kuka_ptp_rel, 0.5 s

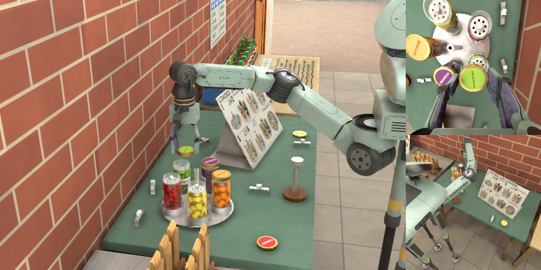R joints 36 114 -84 73 -68 102 -46, 796 40 183, -1 0 -100, 100 -6 -1, 57. Torso joints 618. Base. Camera 423 1407 848, 21 -89 -40, -98 -22 -1

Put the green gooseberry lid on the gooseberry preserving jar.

PTP_REL {A1 -2.83, A2 -0.25, A3 -0.99, A4 -3.18, A5 -0.62, A6 0.24, A7 -0.59}
GRIP(48.5)
